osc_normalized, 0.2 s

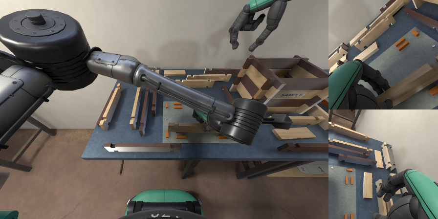R 499 -234 299, -1 -2 -100, 54 84 -2, 28, tips 15 26 124, 24 68 125, 6 69 125, -10 40 66, -21 39 60. L 368 -151 74, 5 1 -100, -100 3 -5, 9, tips 15 -33 124, 23 -57 125, 6 -57 125, -10 -40 61, -20 -38 55. Base. Head 0 41. Camera 146 -1 423, 65 0 -76, 0 -100 0

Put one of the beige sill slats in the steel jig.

[0.001, -0.002, 0.001, 0.000, 0.000, 0.000, 0.43, 0.000, 0.000, 0.000, 0.000, 0.000, 0.000, 0.000, 0.000, 0.000, 0.000, 0.000, 0.000, 0.000, 0.000, 0.000, -0.005, -0.012, -0.014, 0.000, 0.000, 0.000, 1.00, 0.000, 0.000, 0.000, 0.000, 0.000, 0.000, 0.000, 0.000, 0.000, 0.000, 0.000, 0.000, 0.000, 0.000, 0.000, 0.000, 0.000, 0.000, 0.000, 0.000]
